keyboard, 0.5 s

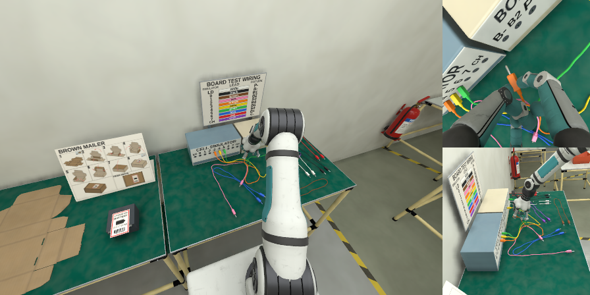R 163 767 798, -8 90 43, 18 44 -88, 39, tips 0 28 100, 12 -1 144, 16 22 109, -16 22 108, -11 -3 144. Base. Camera 1732, 0 68 73, 100 0 0

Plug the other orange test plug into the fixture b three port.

> r12
